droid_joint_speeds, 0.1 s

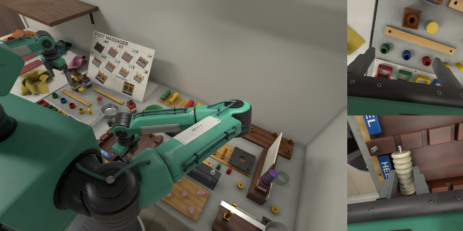R joints 89 31 -112 139 71 -75 29, 316 -88 47, 0 3 -100, 99 -14 -1, 30. L joints 62 71 -60 104 82 -95 30, 534 457 127, 0 0 -100, 0 -100 0, 110. Torso joints 604. Base. Camera -32 -397 780, 65 23 -73, 39 -92 6

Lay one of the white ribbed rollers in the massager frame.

[0.00, -0.07, -0.08, -0.05, -0.03, -0.01, 0.03, 1.00, -0.03, 0.00, -0.01, 0.00, -0.02, 0.04, 0.00, 0.00, 0.018, 0.000, 0.000, 0.00]
